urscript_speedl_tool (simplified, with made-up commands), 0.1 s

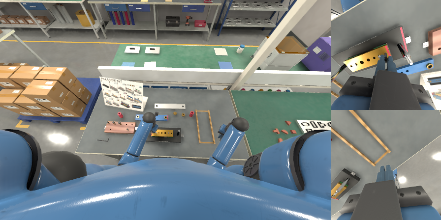R 382 751 220, 0 100 1, 82 0 -58, 5. L -98 820 287, 0 100 0, -82 0 57, 10. Base. Head 0 60. Camera 928, 0 87 50, 100 0 0

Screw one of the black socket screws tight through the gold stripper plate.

right: speedl(in_tool([0.000, 0.000, 0.000, 0.00, 0.00, 0.00]), a=5)
right: rq_move(235)
left: speedl(in_tool([-0.002, 0.002, 0.044, 0.00, 0.00, 0.00]), a=5)
left: rq_move(255)
set_base([0.000, 0.000, 0.00])
set_head([0.00, 0.00])
